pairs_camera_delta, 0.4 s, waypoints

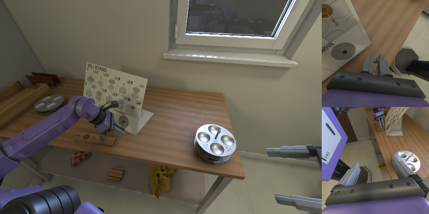R 267 153 311, -76 20 62, 32 -71 63, 94. L -186 116 644, 51 56 65, 23 64 -73, 17. Base. Head 27 41. Camera 1412, 0 -75 -66

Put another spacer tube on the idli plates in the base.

R: position x=+0 y=+0 z=+0 | L: position x=+162 y=-23 z=-39 rotation rx=+0.1 ry=-0.9 rz=-1.2 grip=-16
